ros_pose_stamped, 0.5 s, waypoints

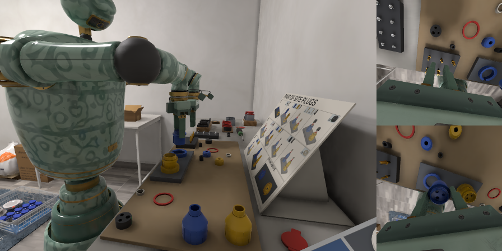R 411 41 123, 0 -1 -100, 52 -85 1, 51. L 425 257 111, 1 0 -100, 0 -100 0, 20. Camera 572 -614 303, -19 96 -22, 98 19 -1
right_pose: {position: {x: 0.4107, y: 0.0411, z: 0.1230}, orientation: {x: 0.963, y: 0.270, z: -0.002, w: 0.006}}
right_gripper: {position: 0.0508}
left_pose: {position: {x: 0.4248, y: 0.2566, z: 0.1105}, orientation: {x: 1.000, y: -0.001, z: 0.003, w: 0.000}}
left_gripper: {position: 0.0198}

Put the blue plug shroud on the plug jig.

right_pose: {position: {x: 0.4017, y: 0.0634, z: 0.0886}, orientation: {x: 0.937, y: 0.348, z: 0.003, w: 0.002}}
right_gripper: {position: 0.0409}
left_pose: {position: {x: 0.4250, y: 0.2556, z: 0.1106}, orientation: {x: 1.000, y: -0.002, z: 0.003, w: 0.000}}
